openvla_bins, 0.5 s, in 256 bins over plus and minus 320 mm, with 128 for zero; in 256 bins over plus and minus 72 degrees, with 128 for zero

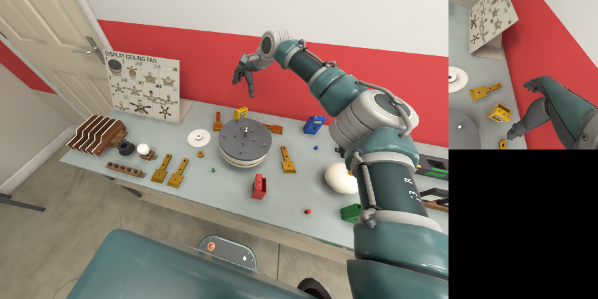R 81 -263 642, 0 56 83, -56 -69 47, 96, tips 15 -12 123, 21 106 124, 4 106 125, -13 107 122, -28 104 102. Base. Head 17 55. Camera 1399, 0 -56 -83

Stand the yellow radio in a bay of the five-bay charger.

128 132 134 128 128 128 255 128 128 128 128 128 128 128 128 128 128 128 128 128 128 128 128 128 128 128 128
